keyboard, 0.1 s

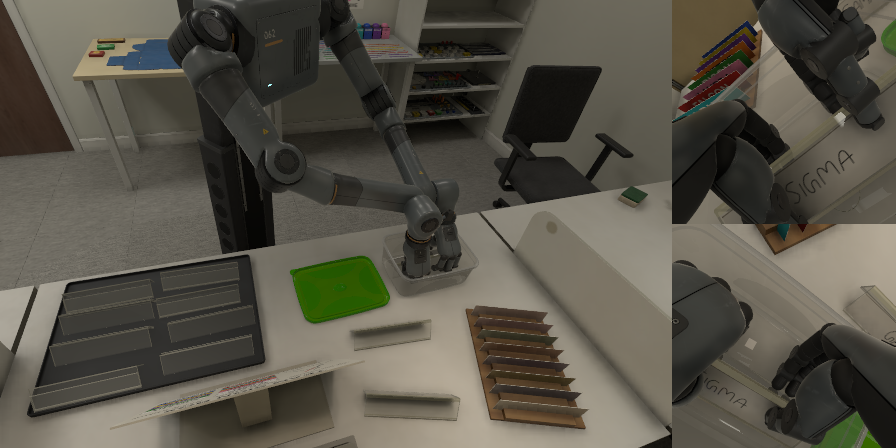R 264 766 675, -12 81 58, 25 59 -77, 19, tips 16 26 124, 25 61 124, 6 64 125, -13 41 61. L 351 792 701, -1 100 6, -28 -6 96, 49, tips 15 15 121, 24 -52 121, 6 -50 119, -13 -49 115. Base. Camera 814, 5 68 73, 100 -7 0

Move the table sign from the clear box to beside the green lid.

R> x15 thumb -1 0 1 middle 0 -1 0 ring 0 0 -1 L> x15 index 0 2 -1 middle 0 1 -1 ring 0 1 -1
